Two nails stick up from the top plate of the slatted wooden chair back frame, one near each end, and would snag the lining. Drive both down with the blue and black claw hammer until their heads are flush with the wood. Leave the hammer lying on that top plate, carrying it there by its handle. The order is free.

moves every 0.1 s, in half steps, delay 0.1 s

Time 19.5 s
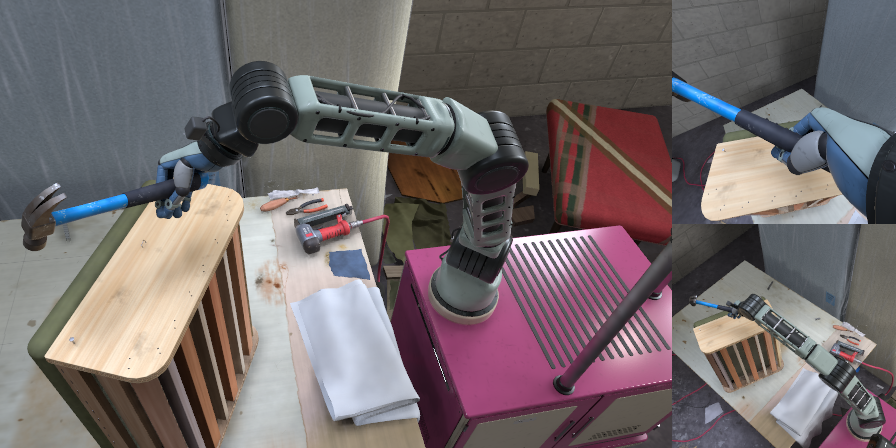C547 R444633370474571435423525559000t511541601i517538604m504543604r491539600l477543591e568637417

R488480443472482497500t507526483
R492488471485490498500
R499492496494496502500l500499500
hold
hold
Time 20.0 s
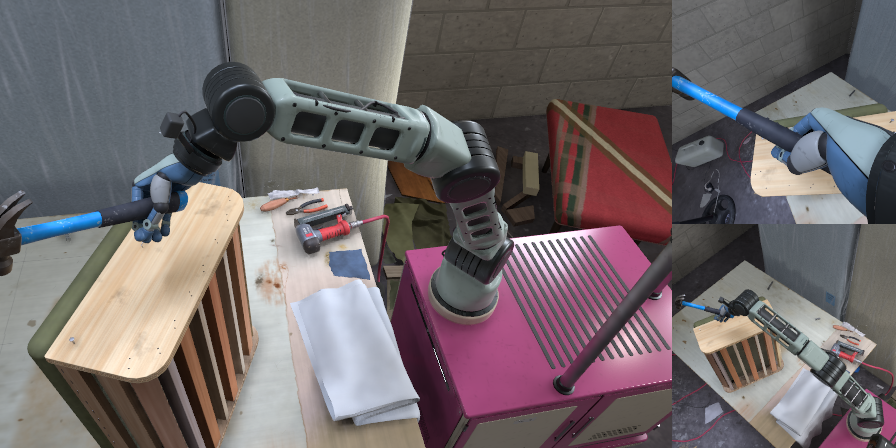C547 R442630360484562423418535546000t511541601i517538603m504543604r491539600l477542591e561639417

Rl500499500
hold
R502498501
Rl501499500
hold
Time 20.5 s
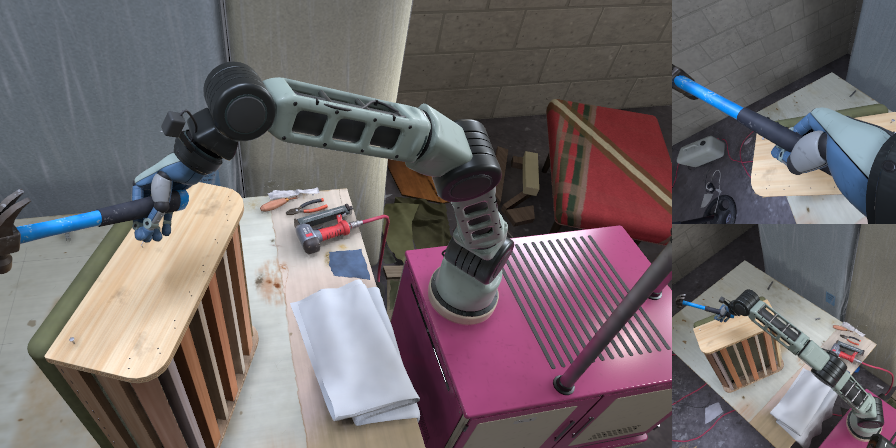C547 R442630360484562423418535546000t511541601i517538603m504543604r491539600l477541591e562639417

hold
R504502501498506494500
R506508500500512485500l500499500
R504510499499514482500i498482489
R509528502504512476500
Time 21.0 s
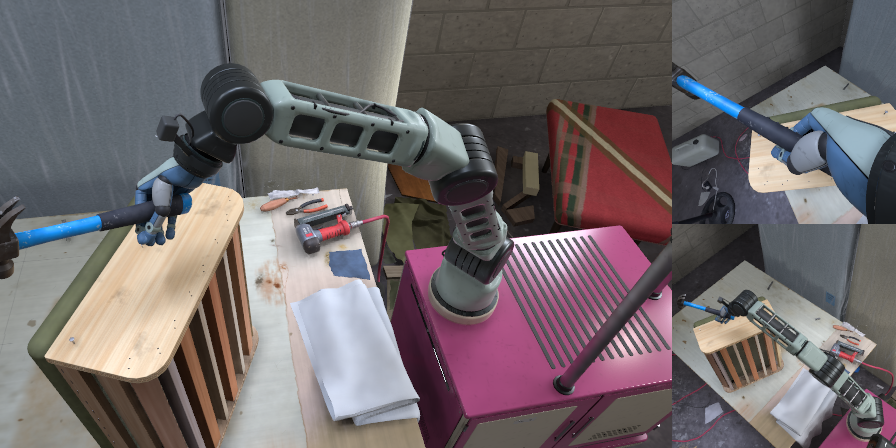C547 R443632360484563424424542551000t511541601i517538604m504543604r491539600l477539592e560640415

R520628513527508455500
R532710524547502439500e487528454
R523640516530500460500
R507514504503500495500i498481488
R498448501491500513500m500491496
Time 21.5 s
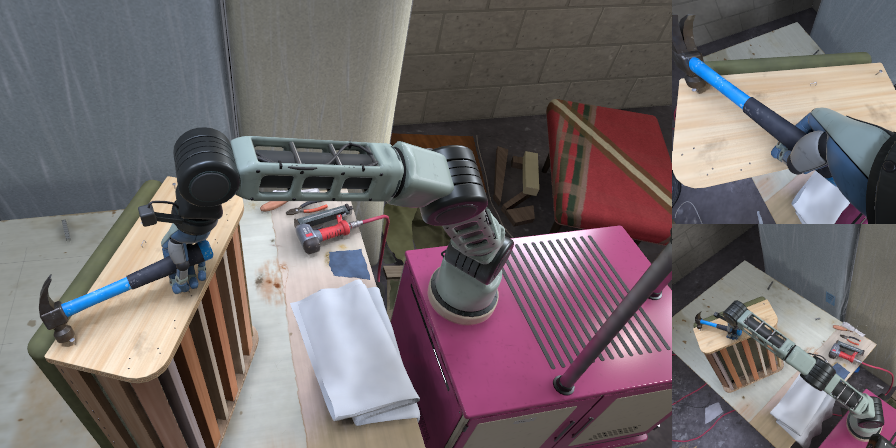C547 R448663364506580441445552565000t511541601i517538603m504543604r491539600l477539591e556646408

R492434494489500520500
R491420490484498523500
R490406493481500528500i498481489
R490404493480500531500
R491410490479500529500
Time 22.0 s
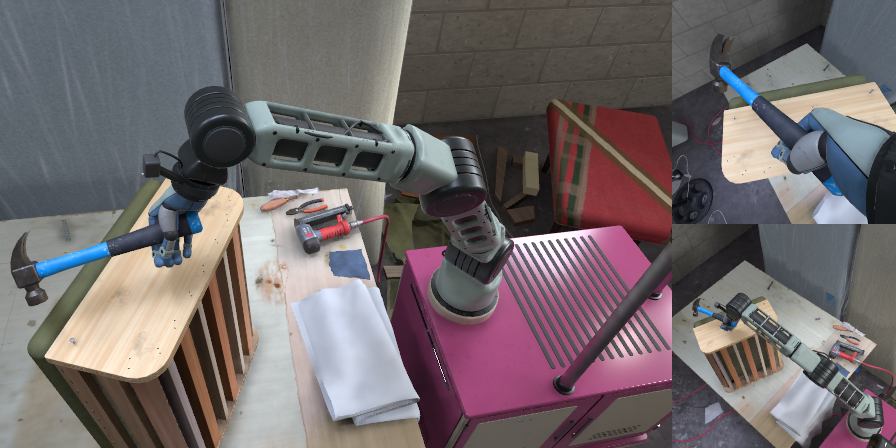C547 R445643361492571430435549558000t510542600i517538604m502542604r491538600l477539591e556644411

R495444495487500518500
R500478500t508525484i498479487
hold
hold
R509502508502496499500
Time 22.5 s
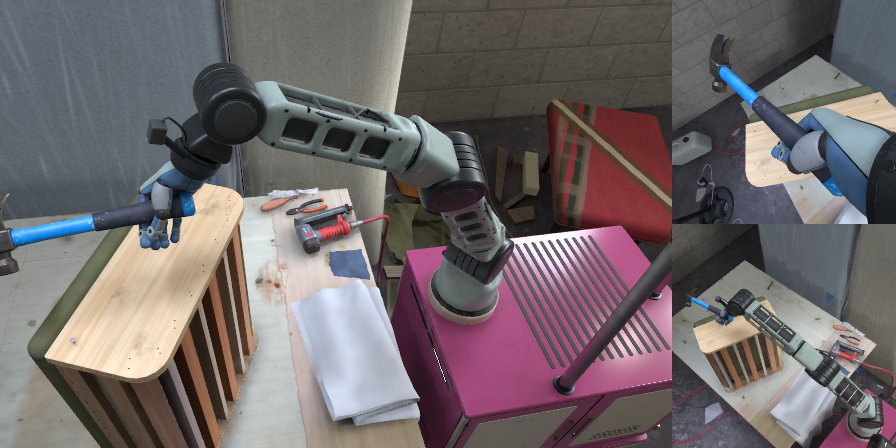C547 R443633360486565425430547554000t510542601i517538604m502542604r491538600l477539591e556643413

R519510515503490497500
R526516524508486498500
R529520527513484496500
R530522531517480495500
R528526534520476496500
